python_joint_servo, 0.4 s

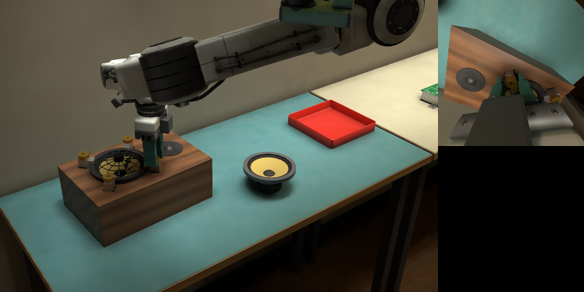R joints -41 81 111 90 -81 -69 125, 793 -47 958, 0 0 -100, -5 100 0, 32. Torso joints 576. Base. Camera 329 967 1650, 25 -82 -51, -96 -29 0
arm.servo_j([-0.711, 1.416, 1.943, 1.565, -1.407, -1.201, 2.176])
arm.gripper.move(0.032)
torso.move(0.576)
base.move(0.000, 0.000, 0.000)

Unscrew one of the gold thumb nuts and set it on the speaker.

arm.servo_j([-0.705, 1.426, 1.954, 1.564, -1.416, -1.191, 2.505])
arm.gripper.move(0.016)
